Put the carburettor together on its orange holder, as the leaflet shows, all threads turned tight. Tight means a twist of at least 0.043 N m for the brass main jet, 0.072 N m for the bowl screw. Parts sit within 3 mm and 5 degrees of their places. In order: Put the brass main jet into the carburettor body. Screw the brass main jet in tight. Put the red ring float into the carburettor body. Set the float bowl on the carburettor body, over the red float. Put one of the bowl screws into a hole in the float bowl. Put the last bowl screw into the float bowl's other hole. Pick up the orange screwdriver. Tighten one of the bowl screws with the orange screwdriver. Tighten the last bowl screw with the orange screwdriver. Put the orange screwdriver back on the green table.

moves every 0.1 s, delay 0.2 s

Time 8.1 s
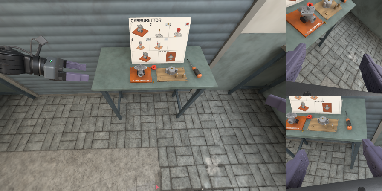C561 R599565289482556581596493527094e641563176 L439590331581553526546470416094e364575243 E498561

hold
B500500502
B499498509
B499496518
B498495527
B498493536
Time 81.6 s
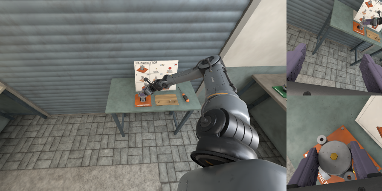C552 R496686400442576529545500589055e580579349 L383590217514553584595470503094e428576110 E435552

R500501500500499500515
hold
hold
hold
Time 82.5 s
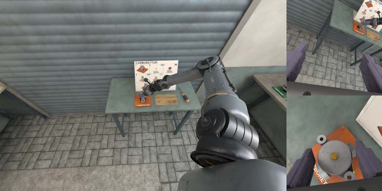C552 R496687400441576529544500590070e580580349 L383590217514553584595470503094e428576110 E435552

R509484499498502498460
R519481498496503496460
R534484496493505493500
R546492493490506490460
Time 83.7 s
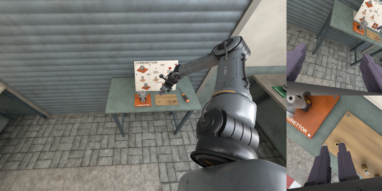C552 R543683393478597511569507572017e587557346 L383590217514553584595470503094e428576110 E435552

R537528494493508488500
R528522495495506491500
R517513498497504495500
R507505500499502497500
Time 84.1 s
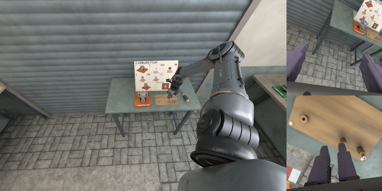C552 R560693390495600503578503563017e585564347 L383590217514553584595470503094e428576110 E435552

R501501500
hold
R500500500
hold
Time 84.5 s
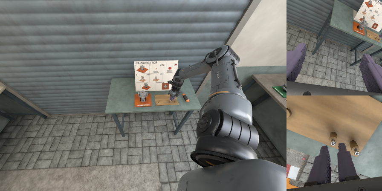C552 R565697390500600500580500560017e585567348 L383590217514553584595470503094e428576110 E435552

hold
R500503500
R500506500
R500509500
R500511500
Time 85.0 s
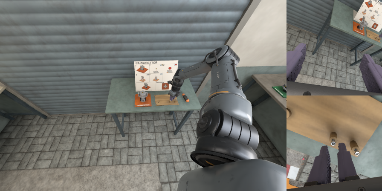C552 R565697390500600500580500560017e585567348 L383590217514553584595470503094e428576110 E435552

R500508499
R500504499
R500502500
hold
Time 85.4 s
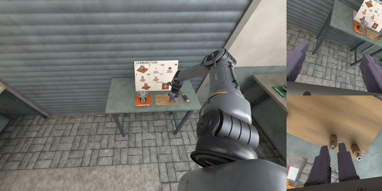C552 R565701389500600500580500560017e584571348 L383590217514553584595470503094e428576110 E435552

hold
R500500500500500500490
hold
hold
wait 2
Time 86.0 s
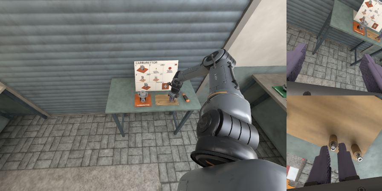C552 R565702389500600500580500560017e584571348 L383590217514553584595470503094e428576110 E435552

hold
hold
R500500500500500500497
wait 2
R500495500
R500488500
R499479500
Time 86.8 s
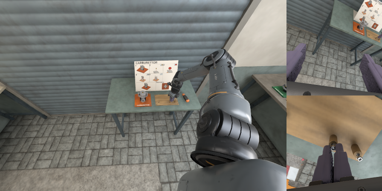C552 R565702389500600500580500560008e584571348 L383590217514553584595470503094e428576110 E435552

R498472501500499500500
R491469502500497500500e506479496
R481469503500494500500e506485496
R469471504500490500500
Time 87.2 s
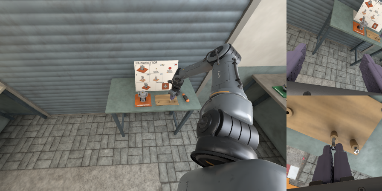C552 R564692390500600500580500561008e586562347 L383590217514553584595470503094e428576110 E435552

R459475506500487500500
R453480507499486500500
R451483507499485500500
R450485507500485500500
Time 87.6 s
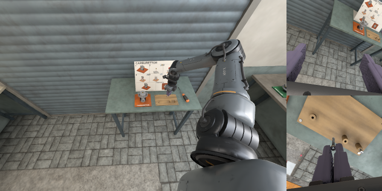C552 R549680392500600501569500573008e585563348 L383591217514553584595470503094e428576110 E435552

R450487508500486500500
R450491508500486500500
R451495507500486499500
R457499506500488499500
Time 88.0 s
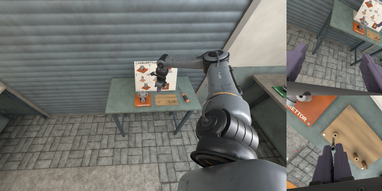C552 R527673396499600500551500586008e576579351 L383591217514553584595470503094e428576110 E435552

R466502505500490500500e468515503
R481502503500494500500e480502503
R493500502
R499501500
